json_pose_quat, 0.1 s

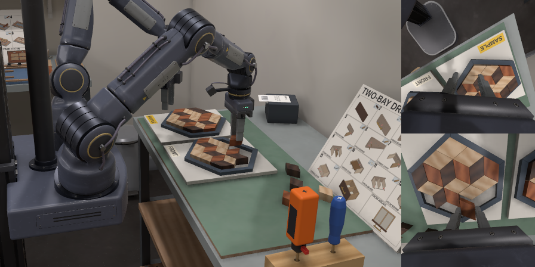R 536 32 82, 0 0 -100, 1 100 0, 33. L 383 268 113, -1 0 -100, 56 83 0, 46. Base. Camera -65 -1374 707, 30 87 -38, 95 -32 3
{"right": {"position": [0.536, 0.032, 0.082], "rotation": [0.000, -0.003, -1.000, 0.002], "gripper": 0.033}, "left": {"position": [0.383, 0.268, 0.113], "rotation": [0.002, -0.291, -0.957, 0.001], "gripper": 0.046}, "base": [0.000, 0.000, 0.000]}

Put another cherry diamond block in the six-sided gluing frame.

{"right": {"position": [0.536, 0.031, 0.082], "rotation": [-0.002, -0.002, -1.000, 0.002], "gripper": 0.028}, "left": {"position": [0.383, 0.268, 0.114]}}
